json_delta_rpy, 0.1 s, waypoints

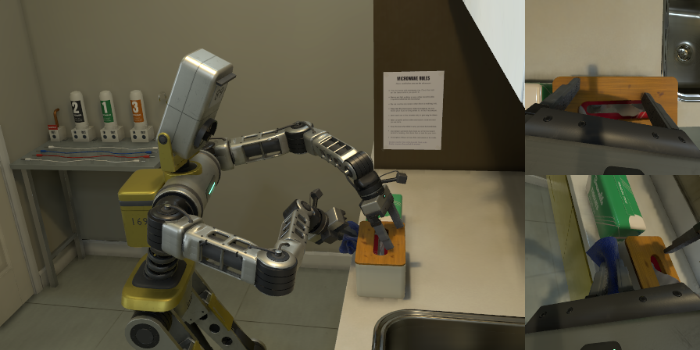R 477 50 80, 63 51 -59, 75 -19 64, 15. L 592 -15 118, 42 -13 -90, -30 -95 -1, 110. Base. Camera 471 -1415 881, -14 91 -38, 99 12 -8

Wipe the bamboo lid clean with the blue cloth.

{"right": {"position": {"x": 4.3, "y": 35.2, "z": -2.5}, "rotation": {"roll": 0.4, "pitch": 0.5, "yaw": 0.6}, "grip": 0.09}, "left": {"position": {"x": -0.3, "y": -0.2, "z": -1.8}, "rotation": {"roll": -0.3, "pitch": 0.4, "yaw": 0.0}}}
